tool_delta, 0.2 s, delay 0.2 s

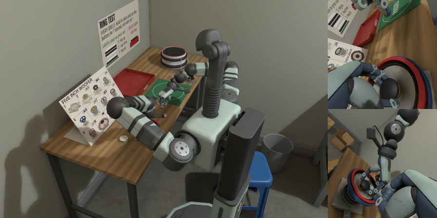R -5 930 1229, -25 94 -22, -70 -34 -63, 0, tips 18 37 68, 14 40 105, 5 36 62, -9 34 56. L -87 1005 1150, 2 100 -1, 34 -2 -94, 36, tips 13 -14 104, 20 -63 105, 5 -62 105, -8 -37 47. Base. Camera 1089, 0 61 79, 100 -1 0

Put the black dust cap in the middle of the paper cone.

R500500500t500500500i499502501m500500500r500500501 L500500507500500500485t501488498i500505499m500506498r500500500 B500500500
